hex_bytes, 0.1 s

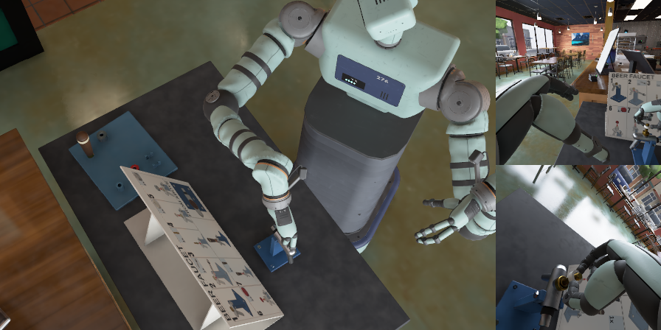R 111 1366 516, -1 100 -1, 28 -1 -96, 6, tips 15 26 90, 15 53 91, 5 37 54. L 393 1191 492, -77 62 11, 34 26 90, 81, tips 13 10 103, 18 -89 104, 3 -89 105. Base. Camera 1522, 1 89 46, 100 -2 0

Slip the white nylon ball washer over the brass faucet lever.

7FD7FB843800800800FFF800800800800800800800800800800800800800800800000800800800800800800800800800800800800
